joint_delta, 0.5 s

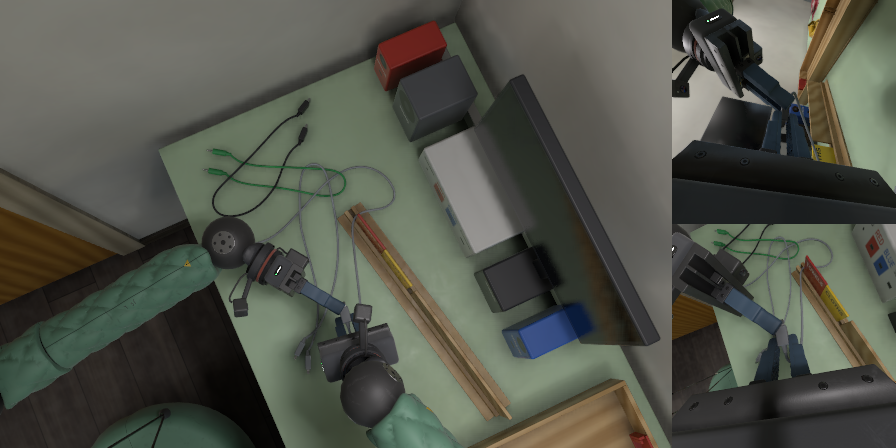R joints 64 61 -97 123 45 -48 -146, 630 -216 979, 37 32 -87, 66 -75 0, 15. L joints 15 8 -35 89 -78 61 -172, 648 -187 973, -9 -100 0, 0 0 -100, 9. Torso joints 911. Base. Camera 597 -188 2133, 15 5 -99, 42 -91 2

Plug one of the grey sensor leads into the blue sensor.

R500500500500500500500485 L500500500500499500500512
